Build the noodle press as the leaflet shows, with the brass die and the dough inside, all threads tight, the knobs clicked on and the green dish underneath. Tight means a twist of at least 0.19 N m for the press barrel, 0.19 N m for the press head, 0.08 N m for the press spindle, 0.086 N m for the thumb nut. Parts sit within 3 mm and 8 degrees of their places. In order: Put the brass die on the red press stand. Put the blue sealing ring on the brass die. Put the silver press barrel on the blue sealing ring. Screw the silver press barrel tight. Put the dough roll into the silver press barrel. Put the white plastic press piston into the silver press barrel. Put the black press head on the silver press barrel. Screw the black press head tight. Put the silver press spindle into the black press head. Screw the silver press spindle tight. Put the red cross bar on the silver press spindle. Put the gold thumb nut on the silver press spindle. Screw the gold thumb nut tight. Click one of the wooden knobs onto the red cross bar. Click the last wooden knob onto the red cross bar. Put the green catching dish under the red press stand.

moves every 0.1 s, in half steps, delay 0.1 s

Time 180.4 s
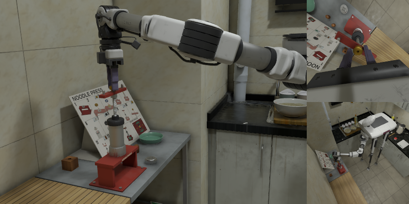C514 R463549495500600500549500413034e526508432

R500500500500388500500
R501498503500388500500
R500500500502388501500
R500500500502388501500
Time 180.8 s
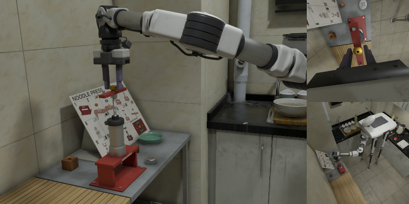C514 R463549495500600500597500475034e527504433

R501500498500388500500
R500500500501388498500
R499500502502388501500
R500500500502388501500e503496499
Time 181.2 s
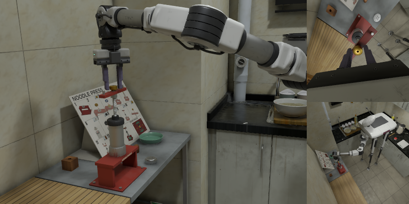C514 R463549495500600500585500553034e528501433

R500500500500388500500
R500500500501388498500
R500498500502388501500e497506498
R501500498502388501500
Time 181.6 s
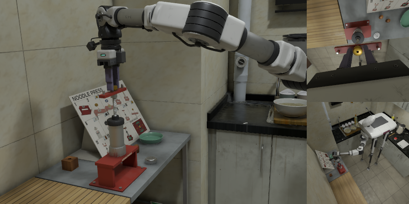C514 R463549495500600500521500598034e529499434

R498502499500388500500
R500500500500388500500e499500502
R501498503500388500500
R500502500501388498500e500500500
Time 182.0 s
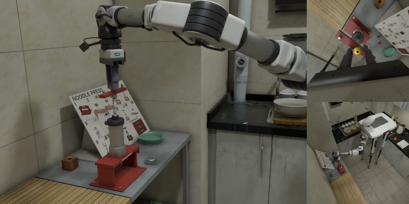C514 R463549495500600500444500583034e529499434

R500500500500388500500e498506499
R500500500502388501500
R500500500502388501500e503496499
R500498500500396500500
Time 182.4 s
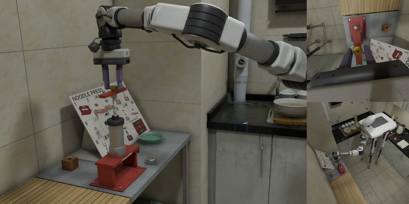C514 R463549495500600500402500517034e529500433

R500500500501432498500
hold
R499500497500496500500
R500500500500500500485
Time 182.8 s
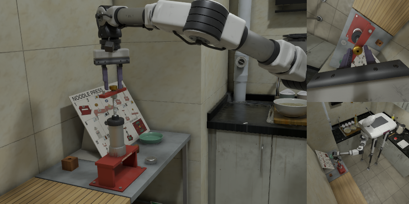C514 R463549495500600500405500468034e529498434

hold
hold
hold
hold
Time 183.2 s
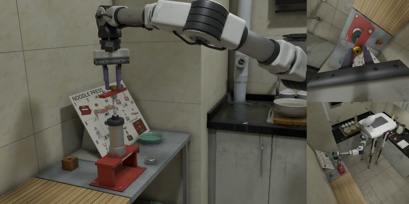C514 R463549495500600500405500467026e529498434

hold
R500500500500508500500
R500500500500546500492
R501500498500586500500
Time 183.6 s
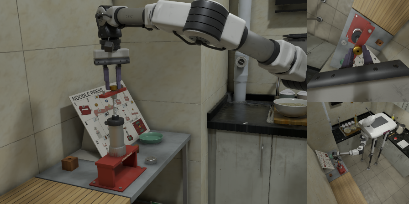C514 R463549495500600500404500473026e529498434

R501500498500606500500
R500500500499610502500
R500500500497612501500
R500500500499612502500
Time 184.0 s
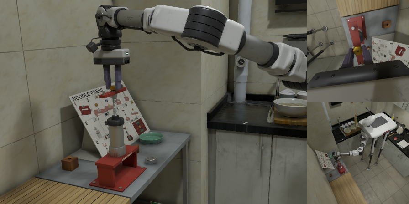C514 R463549495500600500411500546026e528502433

R498500499500612500500
R498500499500612500500
R498500499499612502500
R500500500499612502500
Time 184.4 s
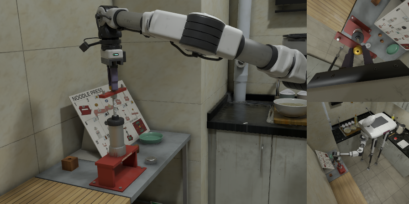C514 R464549495500600500471500596026e527505433

R499500502500612500500
R499500502500612500500
R499500502500614500500
R500500500500614500500
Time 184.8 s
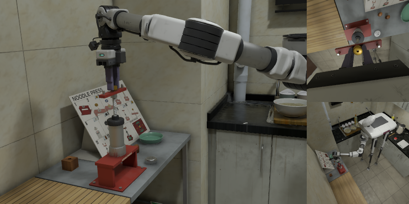C514 R463549495500600500549500587025e526508432

R499500502500612500500
R499500502499612502500
R499500502499612502500
R499500502499612502500e500500500
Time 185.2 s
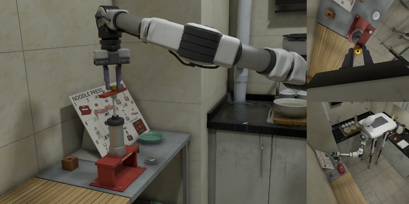C514 R463549495500600500594500534026e525511432

R499500502499612502500e503490499
R499500502499612502500
R499500502500612500500
R499500502500612500500
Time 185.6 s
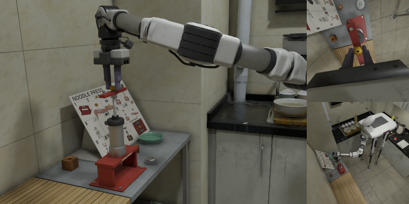C514 R463549495500600500585500447025e525511432

R502500501499614502500
R502500501499614502500e504488498
R500500500500612500500
R500500500500612500500
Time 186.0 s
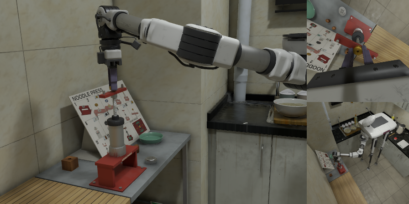C514 R463549495500600500520500402025e525511432

R500500500500612500500
R500500500500604500500
R500500500499568502500
hold
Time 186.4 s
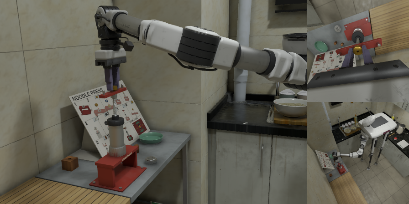C514 R463549495500600501448501415025e525512432

hold
R500500500500500500500
hold
R500500500498500499510
R500500500498500499509
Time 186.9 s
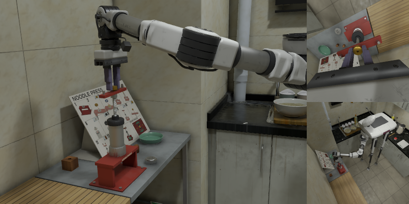C514 R463549495500600500444500417025e525513432

hold
hold
hold
hold
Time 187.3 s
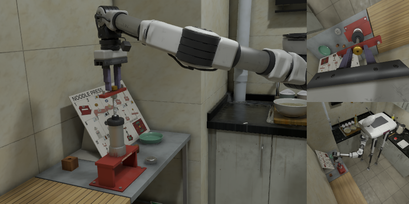C514 R463549495501600500444500417034e524513433

R500500500500492500500
R500500500500456500500
R500500500502414501500
R500500500502392501500
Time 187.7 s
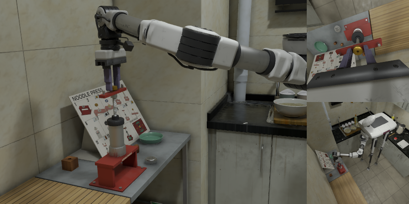C514 R463549495501600500454500411034e525512433

R500500500500388500500
R500500500500388500500
R500500500500388500500
R501500498501388498500
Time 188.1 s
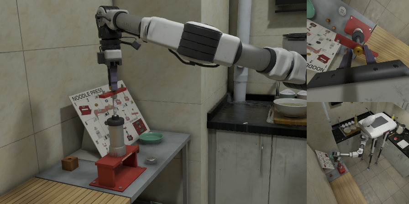C514 R463549495500600500540500408034e525510433

R500500500503388499500
R500500500502388501500
R500500500500388500500
R500500500500388500500
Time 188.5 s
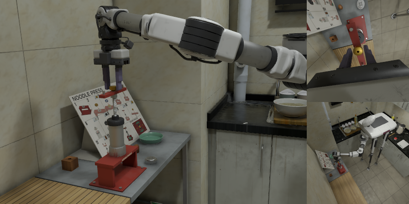C514 R463549495500600500594500465034e526507432

R500498500500388500500
R500500500500388500500e511474502
R500500500502388501500
R500500500502388501500
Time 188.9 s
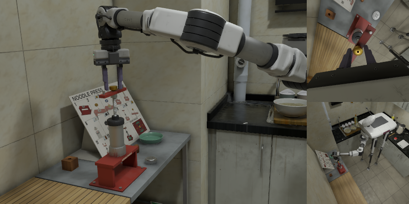C514 R463549495500600500590500543034e527503433

R500500500502388501500
R500500500501388498500
R500500500501388498500e500502500
R500498500500388500500
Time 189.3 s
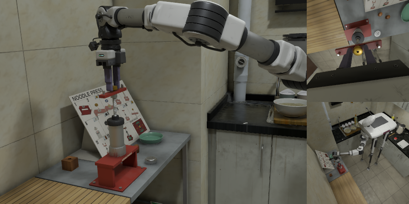C514 R463549495500600500531500595034e529499434

R500500500500388500500e501502498
R500498500502388501500e497508498
R500502500502388501500
R500502500500388500500e502496501
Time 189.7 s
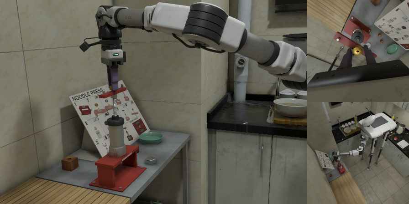C514 R463549495500600500453500588034e529500433

R500500500500388500500e497504501
R500500500501388498500
R500500500500388500500
R500498500500388500500
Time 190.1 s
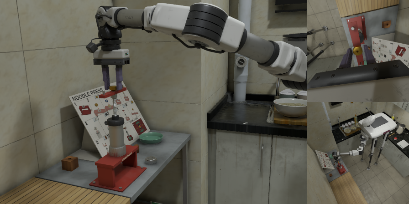C514 R463549495500600500404500527034e529500433

R502498501500396500500
R500500500500432500500
hold
hold
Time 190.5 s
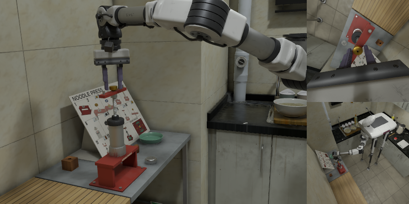C514 R463549495500600499405500468034e530496435

R500500500500500500485
hold
hold
hold
hold
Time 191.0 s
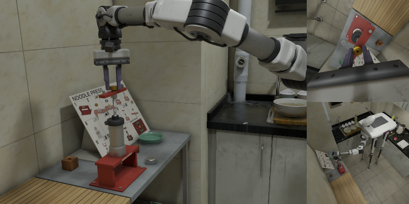C514 R463549495500600499405500468026e530496435

hold
R500500500500508500492
R500500500500546500500
R500500500500586500500
R500500500500608500500
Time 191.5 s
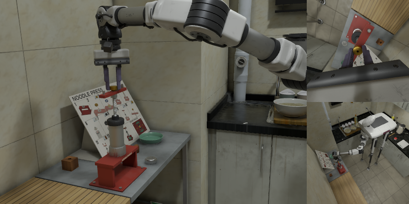C514 R463549495500600499402500480026e530497434

R500500500500612500500
R500500500500614500500
R500500500500614500500
R498500499500614500500
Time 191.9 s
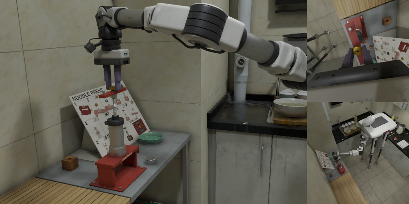C514 R463549495500600500417500556026e528501433

R498500499500614500500
R498500499499614502500
R500500500499612502500
R500500500499612502500
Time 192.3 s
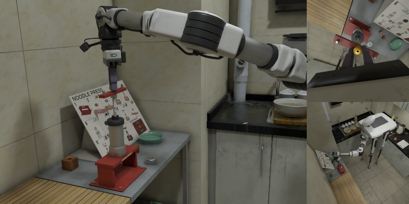C514 R464549495500600500484500599026e527505432

R499500502500614500500
R497500501498614499500
R499500502499614502500
R499500502499614502500
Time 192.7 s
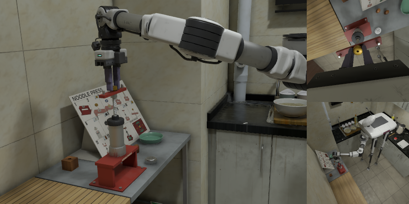C514 R463549495500600500561500579026e526508432

R499500502500614500500
R499500502500614500500
R499500502499614502500
R499500502499614502500
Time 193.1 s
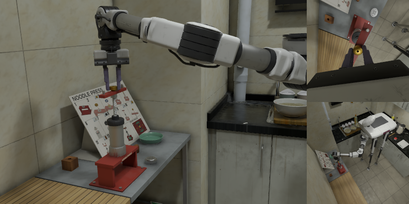C514 R463549495500600500599500510025e525510432

R499500502500614500500e503494499
R499500502500612500500
R502500501500612500500
R502500501499614502500
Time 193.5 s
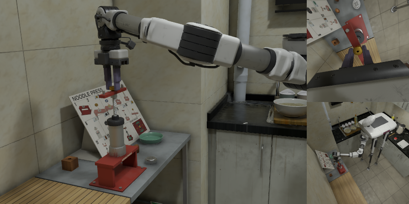C514 R463549495500600500576500435025e525511432

R502500501500610500500
R500500500500582500500
R500500500500552500500e502492501
R502500501500530500500
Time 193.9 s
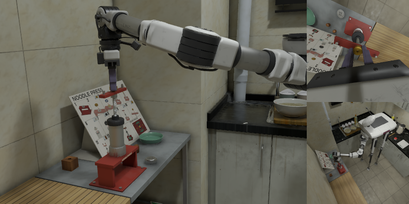C514 R463549495500600500513500401025e525513432

R502500501500518500500e504482501
R500500500500512500500
R500500500500510500500
hold
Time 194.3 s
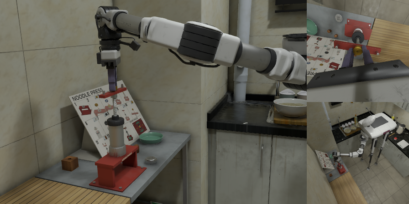C514 R463549495500600500498500400026e526510432

hold
R500500500500502500512
hold
hold
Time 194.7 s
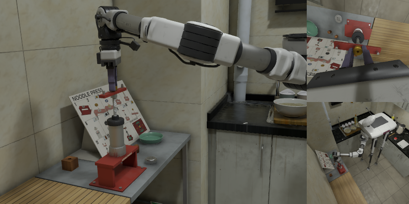C514 R463549495500600500496500400026e526510432

hold
hold
hold
R500484500
R501464503
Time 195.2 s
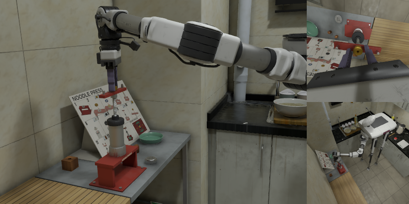C514 R463549495500600500495500400038e526510432

R500432507499498502500
R502412518499494504500
R502416550500488510500
R501444580500480514500
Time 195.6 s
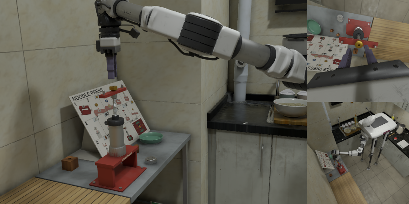C514 R463537497499600500497500400038e526504436

R500490602499474519500
R500530607498472520500
R502558603499474519500
R501570598498476518500
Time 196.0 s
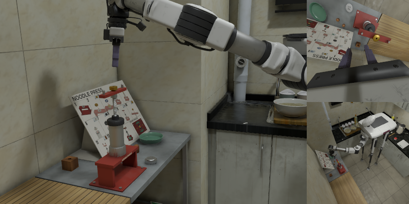C514 R463533515487599498514500401038e525499448

R502582586497478515500
R501592576497482515500
R501604559497486512500
R501612544499488509500
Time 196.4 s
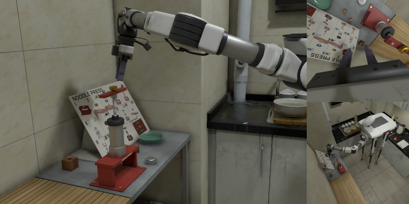C514 R464549534476597492530500405038e521504460

R500616529499492504500
R499618516501496503500
R500620507
R502622501
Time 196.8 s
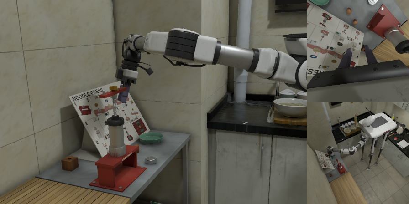C514 R464573541473596489536500407038e518515465

R500622500
R500620500
R500616500
R500606500
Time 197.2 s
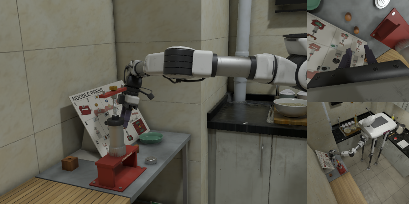C514 R464599541473596490536500407038e516527466

R500578500
R500548500
R500522500
R500508500
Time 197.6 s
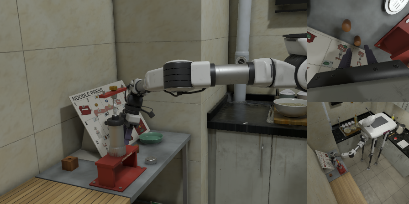C514 R464616541473596490536500407038e516536468

R500502500
hold
hold
hold
R499516497
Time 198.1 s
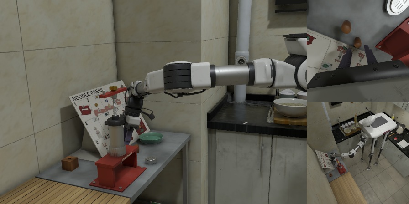C514 R464617541473596490536500407038e516536468

R499534497
R498544499
R499540502
R500524500
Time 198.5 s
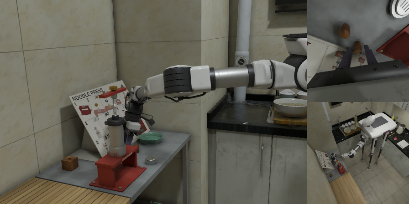C514 R464624541473596490536500407038e516539468

hold
hold
R500500500500500500474
hold
hold
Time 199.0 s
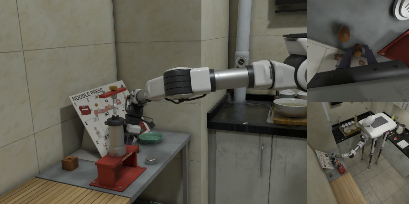C514 R464626541473596490536500407038e516541469

hold
hold
hold
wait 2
R500482500
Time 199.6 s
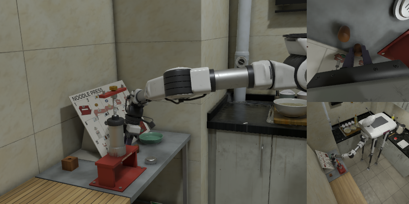C514 R464626541473596490536500407022e516541469

R500458500
R500422500
R500394500e500448483
R500376500e501440484
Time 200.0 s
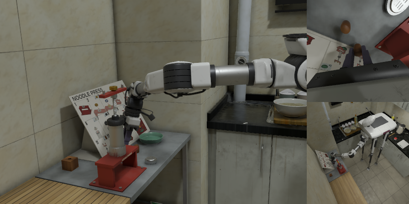C514 R464614541472596490536501407022e516536467

R501372498e503436488
R500368500e506434495
R501368498
R498370489
